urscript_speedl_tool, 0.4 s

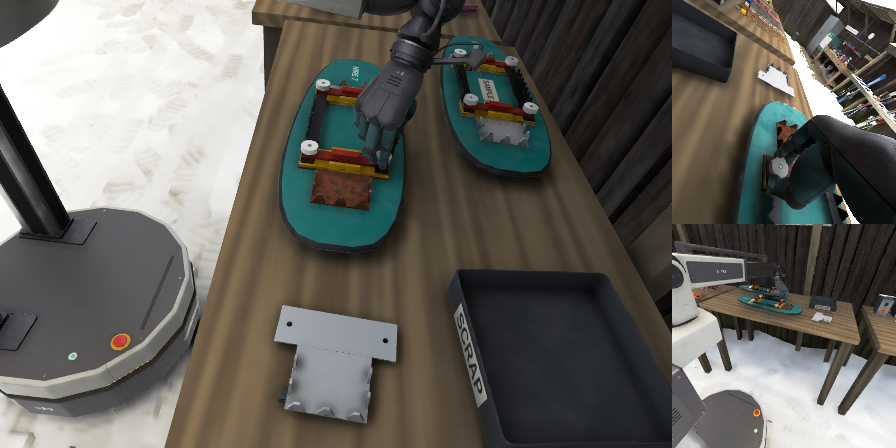R 121 419 545, 1 100 0, -54 1 -84, 20, tips 16 28 122, 24 64 123, 6 64 123, -8 29 72, -17 30 63. Base. Camera 1338, 8 73 68, 99 -10 0

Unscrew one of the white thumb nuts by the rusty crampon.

speedl(in_tool([0.000, -0.002, 0.000, -0.01, -0.01, -2.11]), a=5)
rq_move(240)
set_thumb([-0.001, 0.009, -0.003])
set_index([0.000, -0.002, 0.000])
set_middle([0.000, -0.002, 0.000])
set_ring([0.001, -0.003, -0.011])
set_little([-0.001, 0.002, -0.008])
set_base([0.000, 0.000, 0.000])
